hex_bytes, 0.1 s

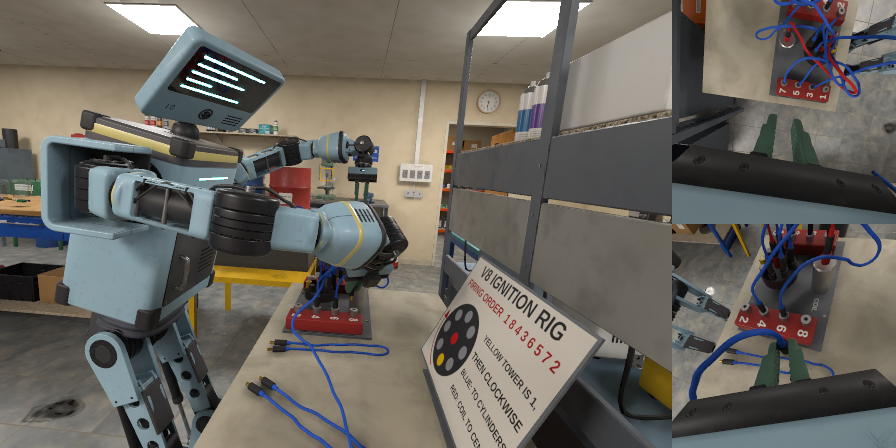R 60 291 800, -26 75 60, 92 1 39, 13. L 101 104 1252, -3 96 -26, -99 1 14, 21. Base. Camera 455, 1 16 99, 100 -5 0

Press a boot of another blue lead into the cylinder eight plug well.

87D8838BA7C783684EFF4800800800800800800CE6800800800
